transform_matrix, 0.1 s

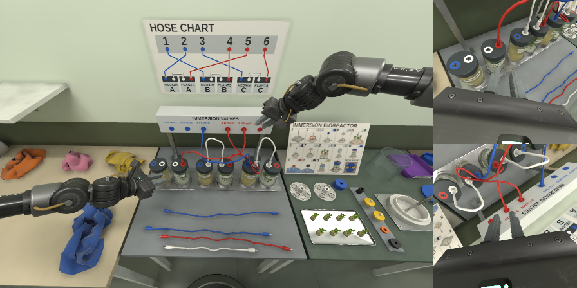R 637 -181 393, 40 38 -83, 10 88 46, 21. L 504 228 210, 62 -51 -59, -70 -71 -11, 21. Base. Head 0 45. Camera 130 0 783, 71 0 -70, 0 -100 0
right matrix: -0.911 0.104 0.399 0.637 0.269 0.884 0.383 -0.181 -0.313 0.456 -0.833 0.393; gripper: 0.021
left matrix: 0.366 -0.695 0.618 0.504 -0.480 -0.711 -0.515 0.228 0.797 -0.108 -0.594 0.210; gripper: 0.021
base: 0.000 0.000 0.000
head: -0.001 0.782

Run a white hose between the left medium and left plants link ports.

right matrix: -0.881 0.247 0.403 0.595 0.387 0.867 0.314 -0.178 -0.272 0.432 -0.860 0.399
left matrix: 0.372 -0.770 0.518 0.488 -0.620 -0.621 -0.479 0.228 0.691 -0.144 -0.709 0.208
